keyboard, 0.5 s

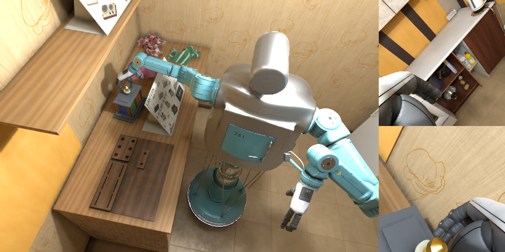R -313 1069 1025, 1 100 1, -100 1 -9, 33, tips 15 23 125, 23 71 125, 6 71 126. L 384 798 233, 0 100 0, 33 0 94, 96, tips 15 12 123, 21 -106 124, 4 -106 125. Base. Camera 1271, 5 82 58, 100 -7 0

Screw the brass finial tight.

R> d1 r1 q30
